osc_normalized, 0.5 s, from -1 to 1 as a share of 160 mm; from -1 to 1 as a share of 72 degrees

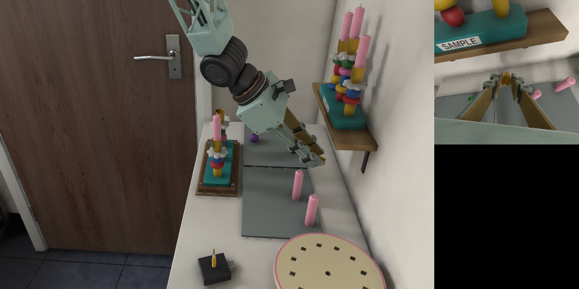R 896 493 96, 68 5 -73, -19 -95 -24, 26. Base. Camera 711 -254 599, -7 84 -54, 100 8 -1

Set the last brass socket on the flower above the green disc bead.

[-0.248, 0.239, 0.225, 0.318, -0.020, -0.362, 0.77, 0.000, 0.000, 0.000]
